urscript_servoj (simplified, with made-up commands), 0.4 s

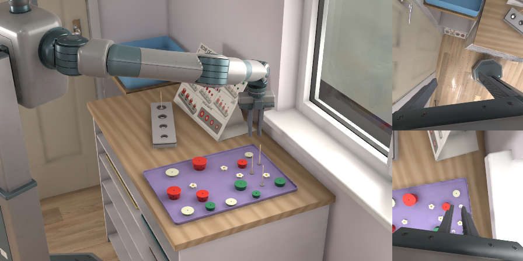R joints 84 56 -106 73 -86 68 -32, 647 -516 131, 0 1 -100, 75 -66 -1, 24. L joints 24 101 -8 117 106 -100 26, 384 545 435, 0 0 -100, 0 -100 0, 128. Torso joints 884. Base. Camera -868 -1659 1238, 63 60 -50, 69 -73 -1
right: servoj([1.4668, 0.9778, -1.8575, 1.2701, -1.5066, 1.1913, -0.5622])
right: rq_move(208)
left: servoj([0.4148, 1.7541, -0.1379, 2.0506, 1.8547, -1.7379, 0.4540])
left: rq_move(0)
set_torso([0.884])
set_base([0.000, 0.000, 0.0000])

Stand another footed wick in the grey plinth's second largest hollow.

right: servoj([1.4345, 0.9877, -1.8479, 1.1963, -1.4921, 1.1743, -0.6466])
left: servoj([0.4138, 1.7542, -0.1368, 2.0506, 1.8545, -1.7383, 0.4540])
set_base([0.000, 0.000, 0.0003])
